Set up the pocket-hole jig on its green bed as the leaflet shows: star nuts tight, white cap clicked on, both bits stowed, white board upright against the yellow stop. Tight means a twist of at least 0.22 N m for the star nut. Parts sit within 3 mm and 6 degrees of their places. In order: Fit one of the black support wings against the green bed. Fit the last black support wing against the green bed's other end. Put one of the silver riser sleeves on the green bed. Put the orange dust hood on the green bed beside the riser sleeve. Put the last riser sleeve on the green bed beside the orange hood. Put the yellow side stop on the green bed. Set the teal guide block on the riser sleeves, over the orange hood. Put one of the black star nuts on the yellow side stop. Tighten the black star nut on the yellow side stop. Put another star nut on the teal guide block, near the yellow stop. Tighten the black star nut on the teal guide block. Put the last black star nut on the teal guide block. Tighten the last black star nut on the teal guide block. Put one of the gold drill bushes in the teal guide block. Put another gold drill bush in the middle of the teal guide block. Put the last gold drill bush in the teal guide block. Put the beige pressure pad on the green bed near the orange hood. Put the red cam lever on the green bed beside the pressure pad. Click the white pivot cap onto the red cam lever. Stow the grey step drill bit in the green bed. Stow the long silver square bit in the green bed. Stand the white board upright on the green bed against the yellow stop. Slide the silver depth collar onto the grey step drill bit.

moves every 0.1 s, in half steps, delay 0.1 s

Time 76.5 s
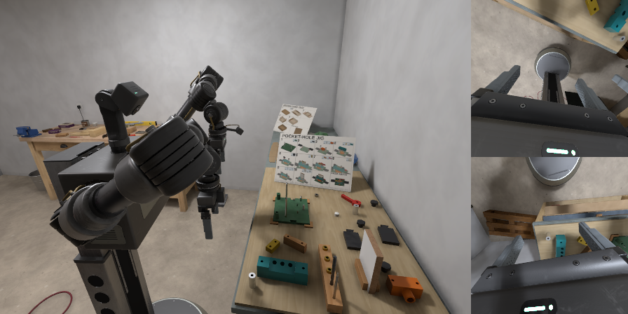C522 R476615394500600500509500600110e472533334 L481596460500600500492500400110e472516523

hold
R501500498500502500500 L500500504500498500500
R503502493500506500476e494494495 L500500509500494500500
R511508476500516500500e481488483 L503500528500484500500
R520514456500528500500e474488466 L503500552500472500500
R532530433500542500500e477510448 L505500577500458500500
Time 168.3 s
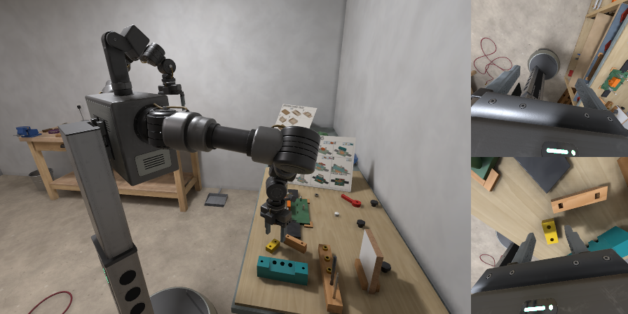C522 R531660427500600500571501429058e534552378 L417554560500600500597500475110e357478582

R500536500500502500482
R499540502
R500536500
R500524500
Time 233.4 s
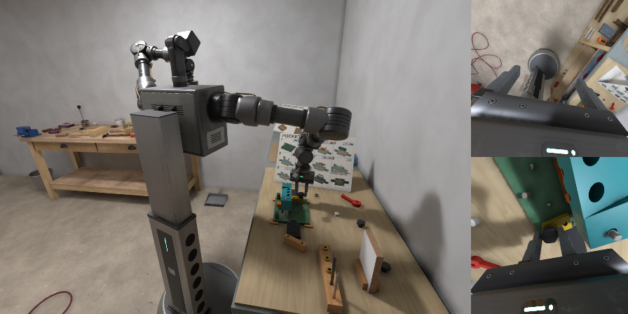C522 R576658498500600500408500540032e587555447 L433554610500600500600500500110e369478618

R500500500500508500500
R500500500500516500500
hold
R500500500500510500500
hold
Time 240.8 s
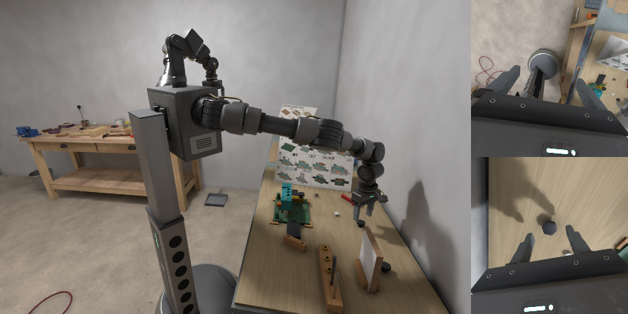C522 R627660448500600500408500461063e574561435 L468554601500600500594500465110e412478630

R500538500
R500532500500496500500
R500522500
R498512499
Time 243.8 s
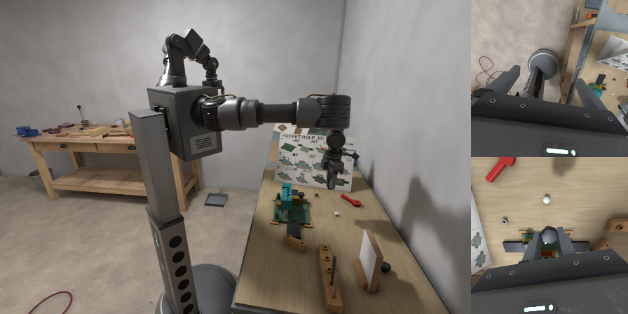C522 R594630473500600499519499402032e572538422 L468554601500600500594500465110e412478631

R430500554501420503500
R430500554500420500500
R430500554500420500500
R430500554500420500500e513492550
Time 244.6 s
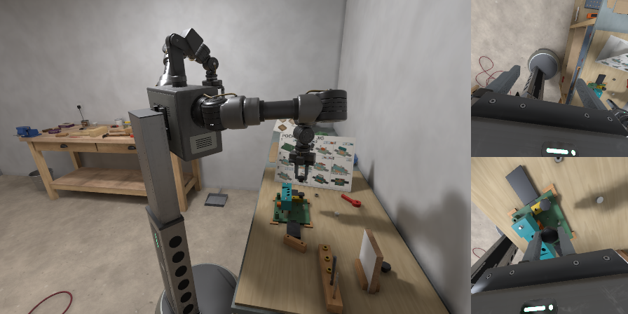C522 R569630492500600500593500462032e577537439 L468554601500600500594500465110e412478631

R450498537500444500500
R462500526500456500500
R473502521500468500500
R483508512500480500500
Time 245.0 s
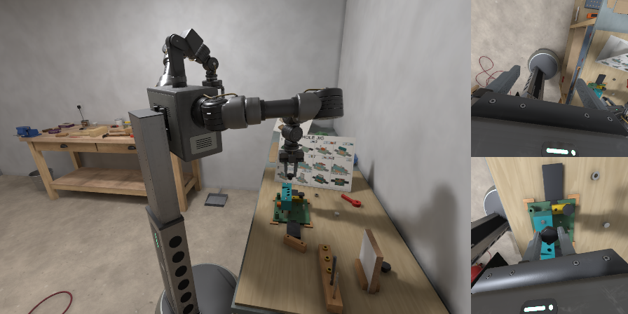C522 R560630498500600499600500497032e578537447 L468554602500600500594500465110e412478630

R490514508500490500500
R495514502
hold
R500502500
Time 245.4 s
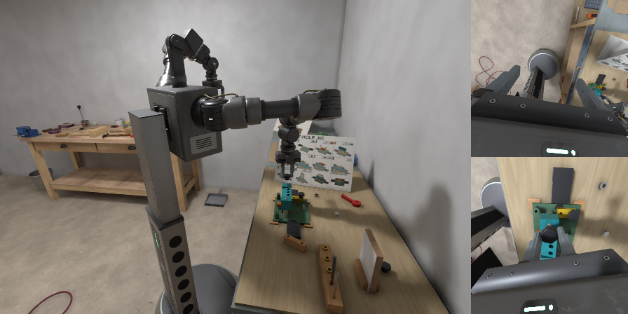C522 R558633500500600499600500503032e578539449 L468554601500600500594500465110e412478630

hold
hold
R500502500
R500508500
R500512500
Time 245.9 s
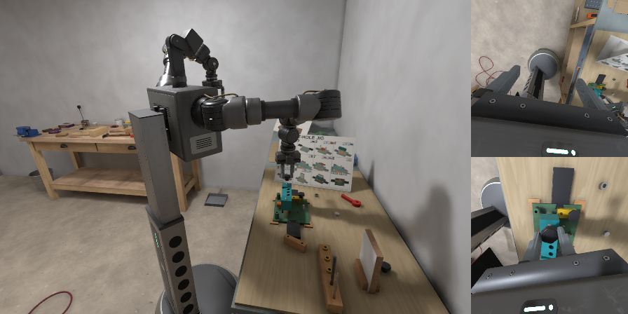C522 R558633500500600500600500503032e578539449 L468554601500600500594500465110e412478630

R500514500502500501500
R500512500
R500512500
R499510502
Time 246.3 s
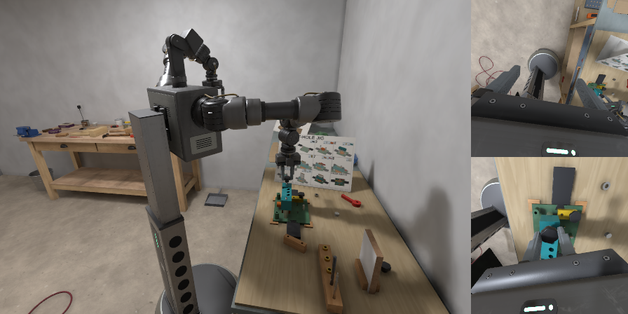C522 R558636500500600500600500503032e578541448 L468554601500600500594500465110e412478630

R499508502
R500506500
R500506500
R498506499
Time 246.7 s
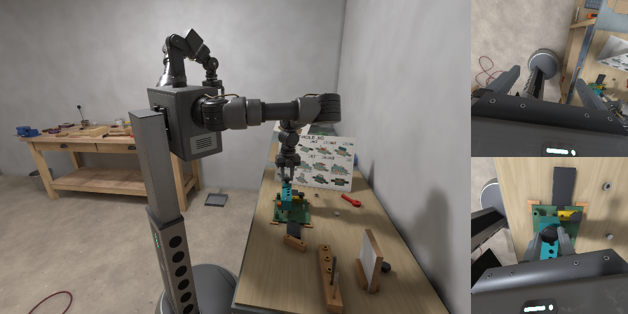C522 R558637500500600500600500503032e578542449 L468554602500600500594500465110e412478630

R498506499
R500500500
hold
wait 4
R500500500500532500500
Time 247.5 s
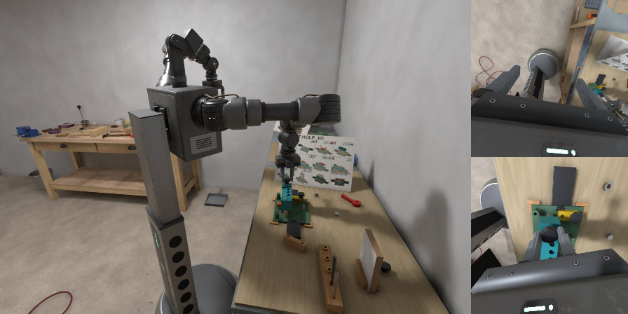C522 R558638500500600500600500503032e578542449 L468554601500600500594500465110e412478630

R498502499500566500500
R498502499500602500500
R498502499500620500500
R498502499499632502500e500504500
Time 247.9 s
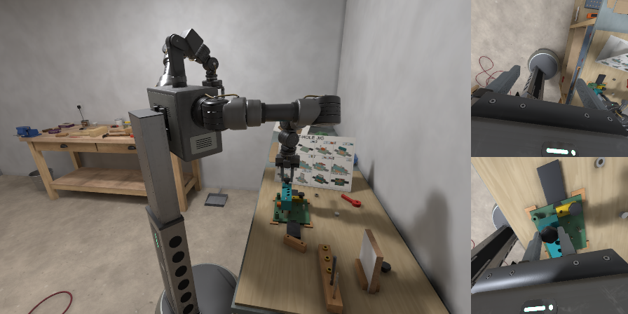C522 R558638500500600500580500441032e578544448 L469554601500600500594500465110e412478630

R498502499499634502500
R497502501499636502500
R497502501500636500500e501496503
R499502502500636500500e502486505
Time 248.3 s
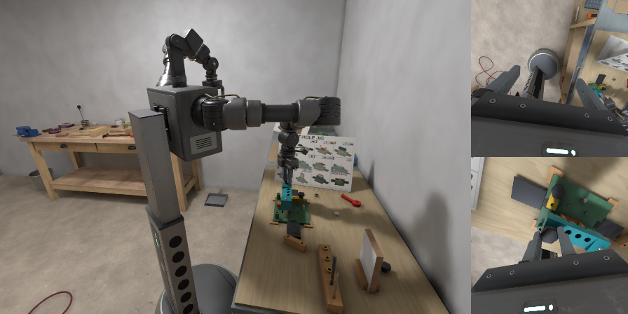C522 R558638500500600500517500401032e578544448 L469554601500600500594500465110e412478631

R499502502500636500500
R499502502500636500500
R499502502502634501500e499510497
R499502502502636501500
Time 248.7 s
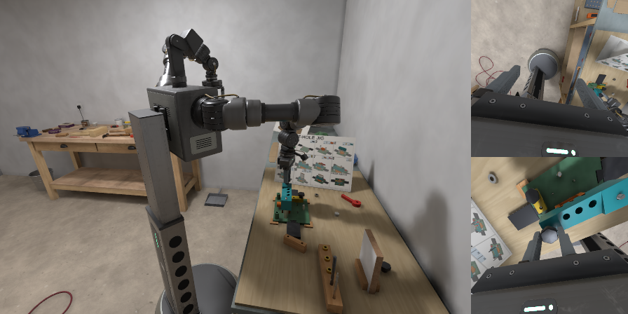C522 R558638500500600500435500424032e578544449 L468554601500600500594500465110e412478630

R499502502502636501500
R499502502500636500500e500508500
R499502502502636501500e501486503
R499502502502634501500
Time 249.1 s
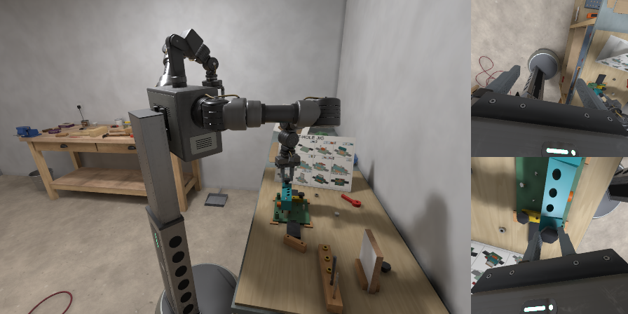C522 R558638500500600500400500502032e578544449 L468554601500600500594500465110e412478630

R501502503502632501500e500494500
R501502503499618502500
R502502501500598500500
R502502501500560500500
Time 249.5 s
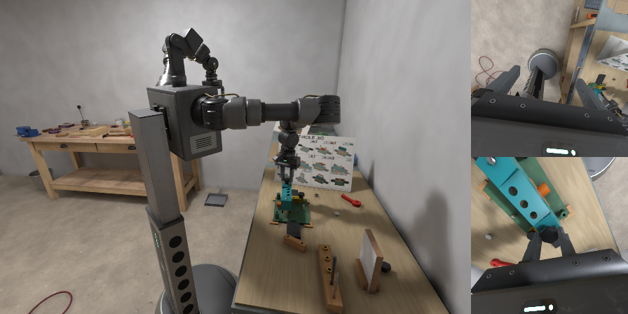C522 R558638500500600500434500575032e578544449 L468554601500600500594500465110e412477631

hold
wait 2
R500500500500500500500
hold
hold
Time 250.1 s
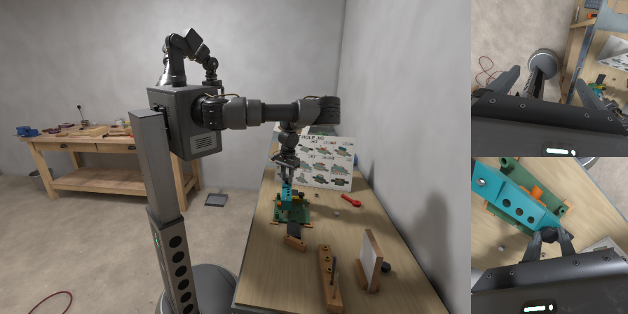C522 R558638500500600500439500579032e578544449 L468554601500600500594500465110e412477631

hold
R502500501502470501511
R502502501502436501500
R502502501500402500500
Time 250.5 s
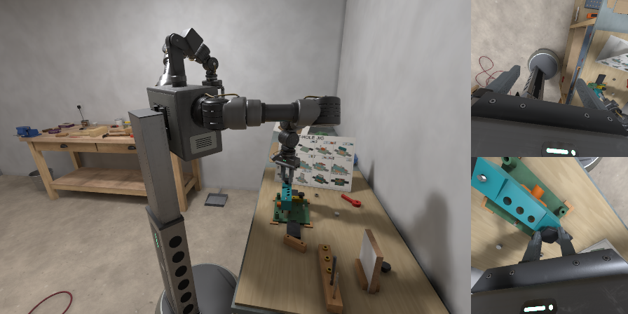C522 R558638500500600500426500567032e578544448 L468554601500600500594500465110e412477631

R502502501500384500500e500492504
R502502501500372500500
R501502503502370501500
R501502503502370501500e500492504
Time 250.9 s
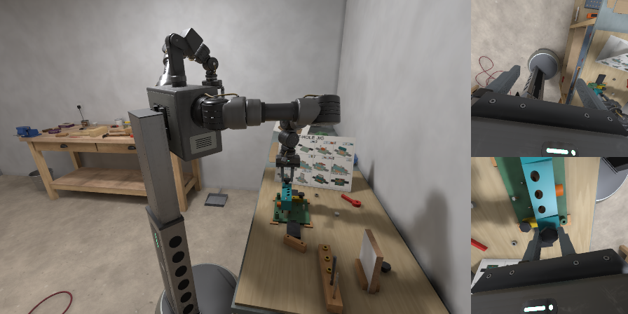C522 R558638500500600500400500496038e578543449 L468554601500600500594500465110e412477631

R500502500500370500500
R501500498501370498500
R498498499501370498500
R500500500500370500500e501488503 Le500498500
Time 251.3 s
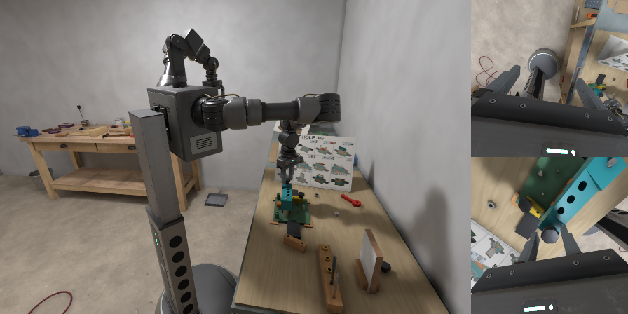C522 R558638500500600500437500422043e578542449 L468554601500600500594500465110e412478631

R500500500500370500500
R500500500500370500500
R500500500500372500500
R500500500500370500500e501490503
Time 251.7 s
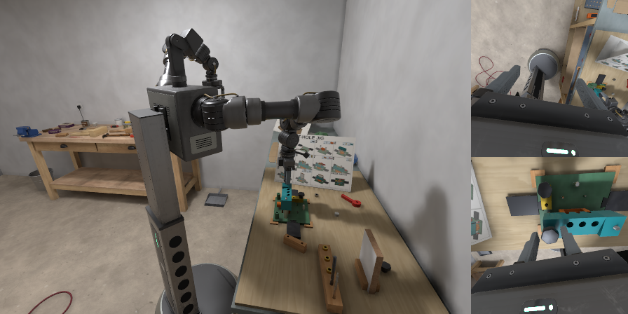C522 R558638500500600500517500401043e578540450 L468554602500600500594500465110e412478630

R500500500500370500500
R498500499500370500500
R498500499500372500500e501486503
R500500500502372501500
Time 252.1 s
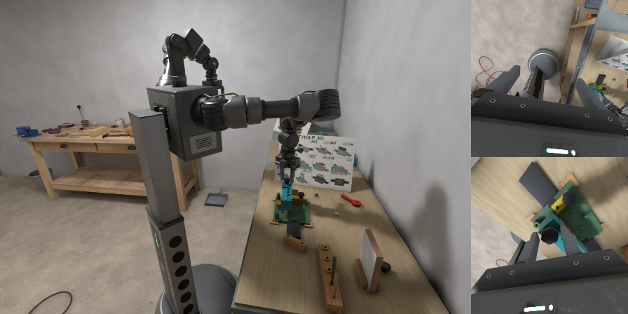C522 R558638500500600500585500447043e578538451 L468554601500600500594500465110e412477631

R502498501502372501500
R500500500500370500500
R500500500500370500500e500492504
R498500499500368500500
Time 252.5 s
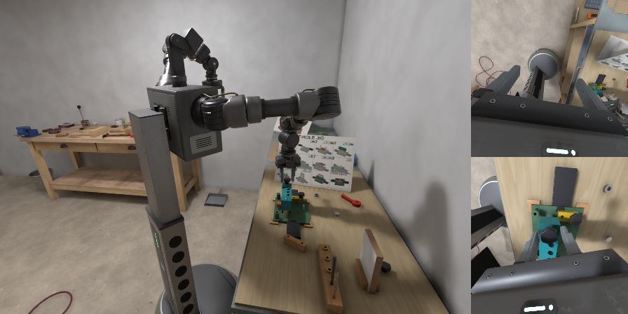C522 R558638500500600500596500528043e578537452 L468554601500600500594500465110e412477631

R500498500500370500500e500484504
R500498500500372500500
R500500500500374500500
R498502499500388500500
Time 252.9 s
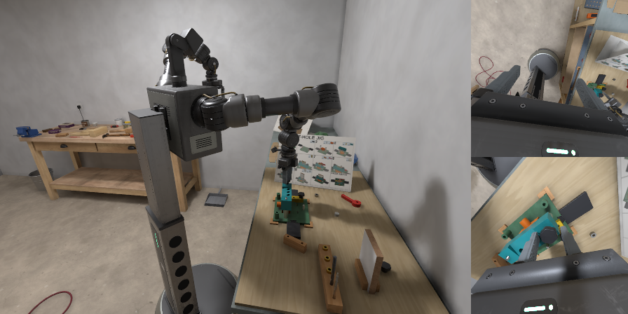C522 R558638500500600500534500594043e578535453 L468554602500600500594500465110e412477631

R500500500500408500460e500492504
R500500500500446500460
R500498500500482500460
R500500500502528501490
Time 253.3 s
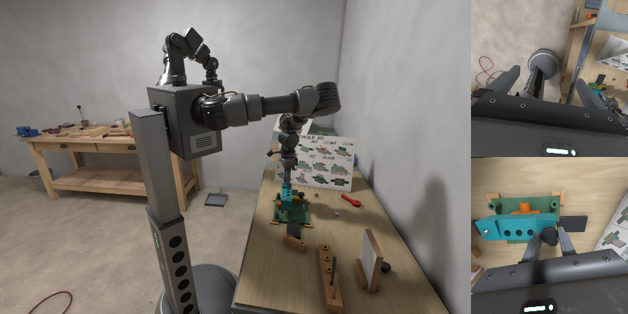C522 R558638500500600500503500600032e578534454 L468554601500600500594500465110e412477631

R500500500500562500490
R500500500500596500490e500506496
R500500500500616500500
R500500500500628500500
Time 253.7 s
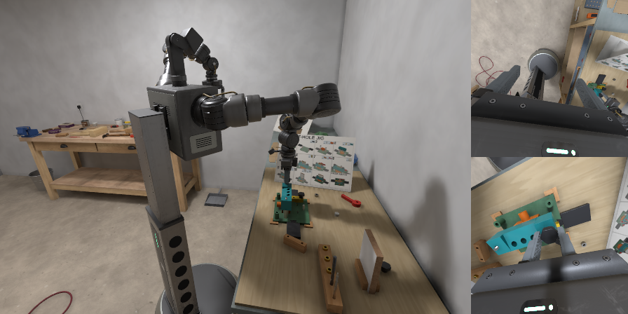C522 R558638500500600500553500585032e578535453 L468554601500600500594500465110e412477631

R500500500500630500500e500508496
R500500500500630500500
R499500502500630500500
R499500502500630500500
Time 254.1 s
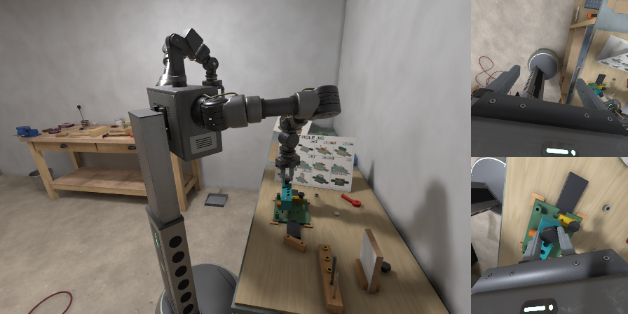C522 R558638500500600500599500516032e578537452 L468554601500600500594500465110e412477631

R499500502500628500500e500504500
R502500501500630500500
R502500501500630500500
R502500501500630500500
